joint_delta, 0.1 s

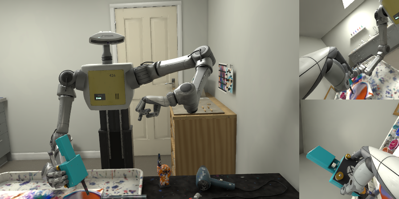R joints 23 7 -22 69 -13 23 132, 738 -45 1006, 27 90 35, 96 -28 0, 86, tips 10 1 134, 25 104 137, 7 102 136, -11 103 132. L joints 92 80 -119 101 14 55 58, 564 221 1150, 0 -57 -82, 0 82 -57, 0, tips 23 -48 86, 19 -52 135, 7 -47 80, -11 -43 71. Torso joints 796. Base. Camera 1649 283 1437, -98 -2 -18, -1 100 -4

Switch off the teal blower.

R500503496507502484512485t498557490i499478502m499480498r500491501 Lt500500500i500500500m500500500r500500501 B500500500
